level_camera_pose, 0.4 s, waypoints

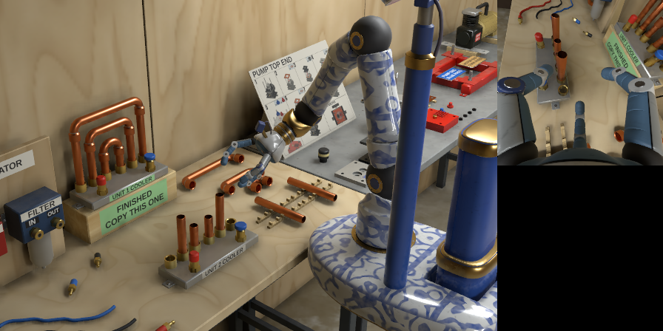R -32 890 1644, -75 50 -42, -35 23 91, 79, tips 0 -53 147, 38 23 147, -39 22 147. Base. Camera 1053, 0 47 88, 100 0 0
R492723661425550458465523591079t500500500i500500500m500500500 B500500500

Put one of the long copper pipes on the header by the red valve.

R498726671444580480499524597075t500507500i501500500m499500500
